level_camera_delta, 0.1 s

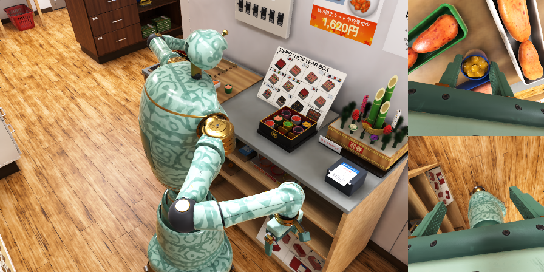R 209 954 609, 1 100 0, -77 1 -64, 110. L -66 1065 1781, 0 100 0, -1 0 -100, 47. Base. Camera 1112, -2 65 76, 100 4 0

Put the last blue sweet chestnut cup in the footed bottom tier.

R500500500 L501486499500500500496 B500500500
